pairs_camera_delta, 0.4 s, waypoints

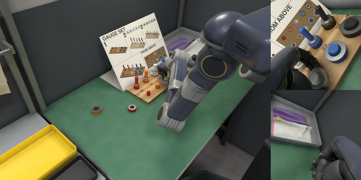R 572 -283 1116, -3 70 71, -31 -68 66, 0, tips 21 44 80, 17 48 124, 6 43 74, -10 40 66, -22 39 60. L 170 -61 1194, -1 75 66, 35 63 -70, 40, tips 16 -19 124, 24 -73 125, 6 -75 125, -10 -43 55, -22 -42 51. Base. Camera 1602, 0 -76 -65

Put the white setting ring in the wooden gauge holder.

R: position x=+0 y=+0 z=+0 rotation rx=+0.0 ry=+0.0 rz=+0.0 thumb thumb_x=+0 thumb_y=+0 thumb_z=+1 index index_x=+0 index_y=+0 index_z=+0 middle middle_x=+0 middle_y=+0 middle_z=+0 ring ring_x=+0 ring_y=+0 ring_z=+0 little little_x=-1 little_y=+0 little_z=+1 | L: position x=+0 y=+0 z=+0 grip=+13 thumb thumb_x=+0 thumb_y=+9 thumb_z=+0 index index_x=+0 index_y=-9 index_z=+0 middle middle_x=+0 middle_y=-9 middle_z=+0 ring ring_x=+0 ring_y=+0 ring_z=+1 little little_x=+1 little_y=+0 little_z=+0 | base forward=+0 left=+0 turn_left=+0.0
